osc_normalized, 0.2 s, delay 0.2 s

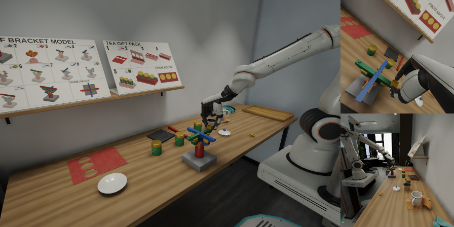R 433 231 189, 2 -1 -100, 99 11 1, 17, tips 21 39 177, 21 91 178, 9 63 90, -14 60 80, -31 58 73. Base. Camera -115 841 536, 79 -52 -34, -55 -83 -1

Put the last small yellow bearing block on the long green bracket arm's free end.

[0.003, -0.001, 0.034, 0.000, 0.000, 0.000, 0.66, 0.000, 0.000, 0.000, 0.000, 0.000, 0.000, 0.000, 0.004, -0.009, 0.001, 0.001, 0.008, -0.007, 0.007, 0.026, 0.000, 0.000, 0.000]
